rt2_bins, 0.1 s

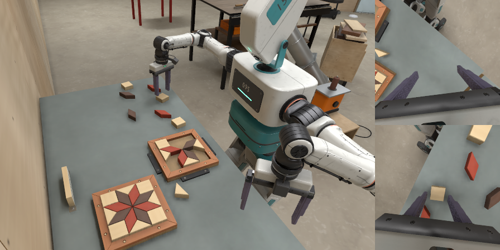R 351 -439 919, 0 0 -100, 91 42 0, 67. L 330 440 1028, 0 0 -100, -77 64 0, 128. Base. Camera 725 740 1657, -32 -72 -62, -92 38 4

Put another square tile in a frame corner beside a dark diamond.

0 128 128 126 128 128 128 121 128 128 128 128 128 128 0 128 128 128
